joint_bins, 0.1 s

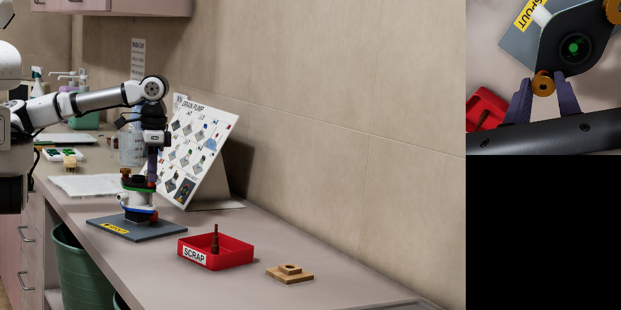R joints -78 102 70 108 72 104 165, 650 162 1063, 1 0 -100, 35 94 0, 29. Torso joints 616. Base. Camera -60 -1390 1434, 51 84 -18, 86 -51 6

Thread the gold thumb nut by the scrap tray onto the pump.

128 128 128 128 128 128 128 99 128 128 128 128
